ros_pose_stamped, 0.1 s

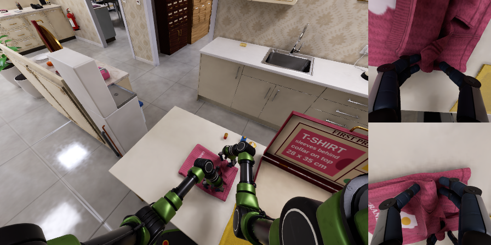R 518 -329 38, -3 -2 -100, -73 -68 3, 38, tips 0 -28 146, 12 27 146, -12 27 146. L 363 -200 40, -2 -3 -100, -54 -84 4, 38, tips 0 28 145, 12 -27 146, -12 -27 146. Base. Head -6 49. Camera 111 -10 937, 65 -6 -75, -10 -100 0
right_pose: {position: {x: 0.5176, y: -0.3295, z: 0.0385}, orientation: {x: 0.917, y: -0.399, z: -0.007, w: 0.016}}
right_gripper: {position: 0.0375}
right_thumb: {thumb_x: 0.0000, thumb_y: -0.0280, thumb_z: 0.1457}
right_index: {index_x: 0.0115, index_y: 0.0267, index_z: 0.1464}
right_middle: {middle_x: -0.0115, middle_y: 0.0266, middle_z: 0.1464}
left_pose: {position: {x: 0.3635, y: -0.2004, z: 0.0398}, orientation: {x: 0.959, y: -0.282, z: -0.005, w: 0.017}}
left_gripper: {position: 0.0377}
left_thumb: {thumb_x: 0.0000, thumb_y: 0.0278, thumb_z: 0.1452}
left_index: {index_x: 0.0115, index_y: -0.0269, index_z: 0.1462}
left_middle: {middle_x: -0.0115, middle_y: -0.0269, middle_z: 0.1462}
base: {forward: 0.0000, left: 0.0000, turn_left: 0.000}
head: {pan: -0.099, tilt: 0.851}

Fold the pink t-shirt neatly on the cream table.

right_pose: {position: {x: 0.5107, y: -0.3378, z: 0.0365}, orientation: {x: 0.916, y: -0.399, z: -0.005, w: 0.024}}
right_gripper: {position: 0.0377}
right_thumb: {thumb_x: 0.0000, thumb_y: -0.0283, thumb_z: 0.1454}
right_index: {index_x: 0.0115, index_y: 0.0272, index_z: 0.1464}
right_middle: {middle_x: -0.0115, middle_y: 0.0270, middle_z: 0.1465}
left_pose: {position: {x: 0.3564, y: -0.2096, z: 0.0380}, orientation: {x: 0.959, y: -0.282, z: -0.008, w: 0.022}}
left_gripper: {position: 0.0375}
left_thumb: {thumb_x: 0.0000, thumb_y: 0.0276, thumb_z: 0.1452}
left_index: {index_x: 0.0115, index_y: -0.0264, index_z: 0.1462}
left_middle: {middle_x: -0.0115, middle_y: -0.0269, middle_z: 0.1461}
base: {forward: 0.0000, left: -0.0001, turn_left: 0.000}
